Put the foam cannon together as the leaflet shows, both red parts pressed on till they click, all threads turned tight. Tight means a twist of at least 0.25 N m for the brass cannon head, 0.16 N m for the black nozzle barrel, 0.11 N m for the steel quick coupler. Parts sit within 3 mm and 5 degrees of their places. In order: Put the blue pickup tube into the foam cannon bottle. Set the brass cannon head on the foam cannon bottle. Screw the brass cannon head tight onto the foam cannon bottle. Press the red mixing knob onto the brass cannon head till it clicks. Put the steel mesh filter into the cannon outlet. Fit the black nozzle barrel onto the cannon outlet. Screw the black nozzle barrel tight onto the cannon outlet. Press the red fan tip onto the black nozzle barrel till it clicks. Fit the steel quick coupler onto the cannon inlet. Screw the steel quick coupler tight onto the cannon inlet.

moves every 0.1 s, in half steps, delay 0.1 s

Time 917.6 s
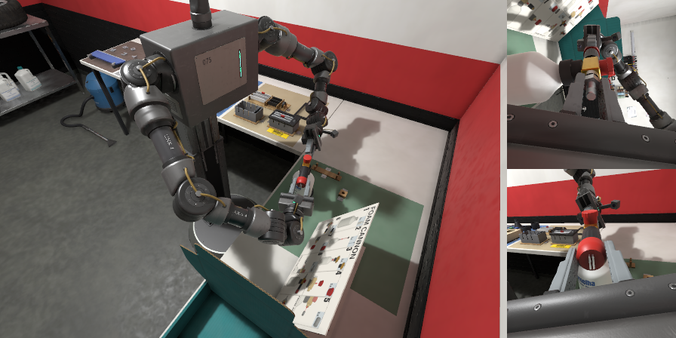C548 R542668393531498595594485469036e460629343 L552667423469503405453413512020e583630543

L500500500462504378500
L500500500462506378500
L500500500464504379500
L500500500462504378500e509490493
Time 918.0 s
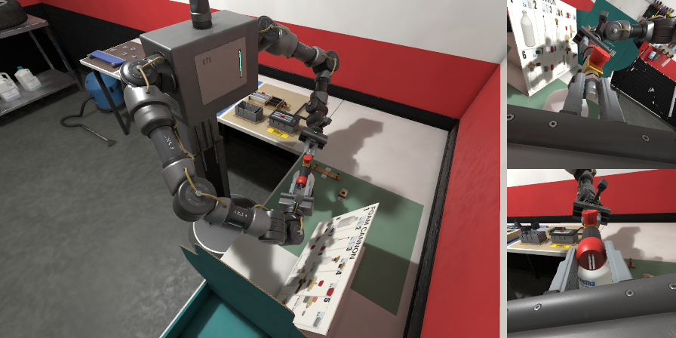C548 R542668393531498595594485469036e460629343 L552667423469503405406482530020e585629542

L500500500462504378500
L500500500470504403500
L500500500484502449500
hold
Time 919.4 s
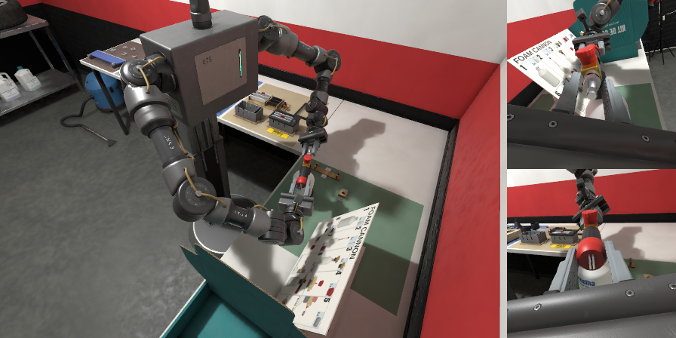C548 R542668393531498595594485469036e460629343 L552667423469504405412538530031e586628541

L500500500535496611500
L498500500537496613500e498504502
L500500500539496616500
L500500500537496615500
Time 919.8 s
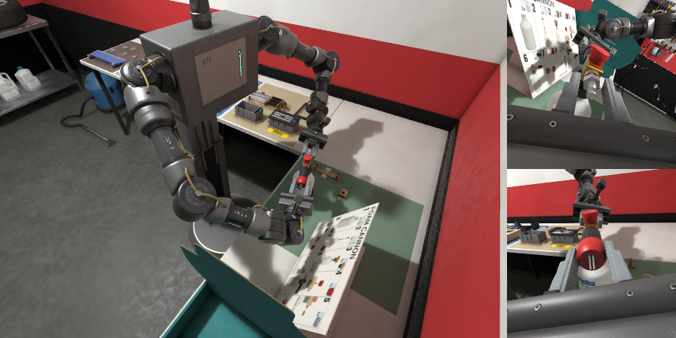C548 R542668393531498595594485469036e460629343 L552667423469504405414457527031e585629542

L500500500537494615500
L500500500537494615500
L498500500537496613500e496504502
L500500500537496613500
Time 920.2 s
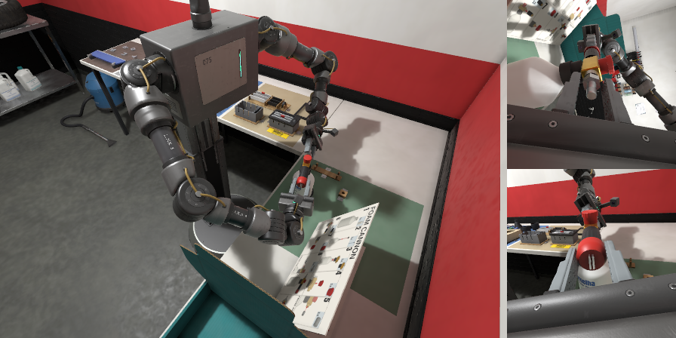C548 R542668393531498595594485469036e460629343 L552667423469504405471404506031e583630543

L500500500537496615500
L498500500537496615500
L498500500537496615500e496504504
L498500500537496613500
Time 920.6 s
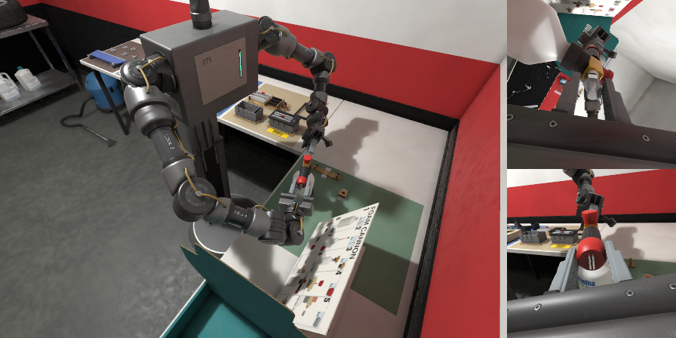C548 R542668393531497595594485469036e460629343 L552667423469503405540410483031e582631544

L500500500537496613500
L498500500537496613500
L500498500537494613500
L498500500537496613500e496504504
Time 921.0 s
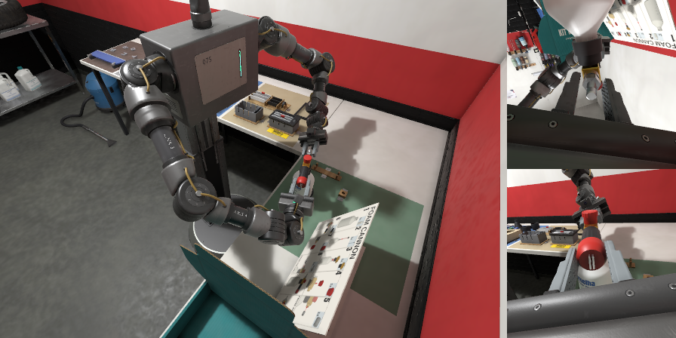C548 R542668393531498595594485469036e460629343 L552667423469504405591471469031e581633545

L500498500535496613484
L500500500527496587500
L500500500514498545500
hold
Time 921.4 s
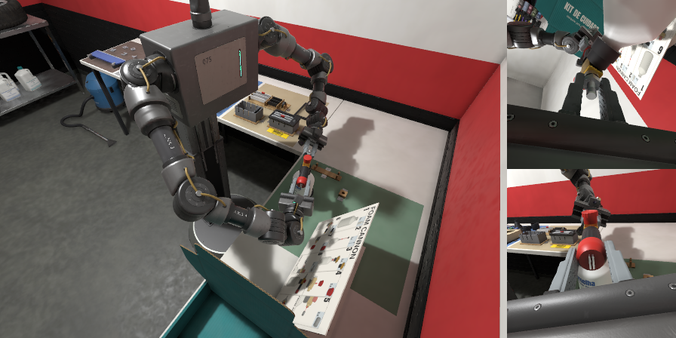C548 R542668393531497595594485469036e460629343 L552667423469503405587541473020e580634546

hold
L498498500490502471500
L498500500478502430500
L498500500466504397500e509492493
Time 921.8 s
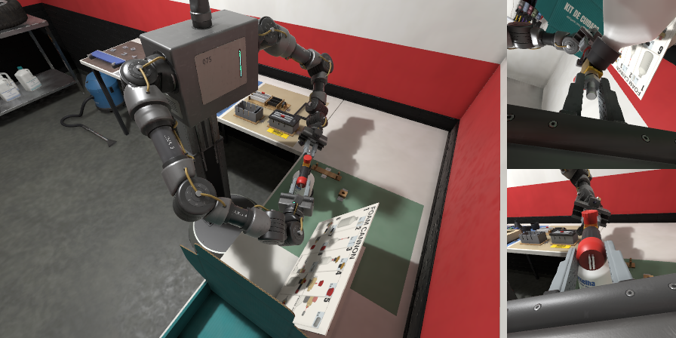C548 R542668392531497595594485469036e460629343 L552667423469503405591530471020e580634546

L500500500463504387500
L500500500465504387500
L500500500463504385500
L498500500463506387500
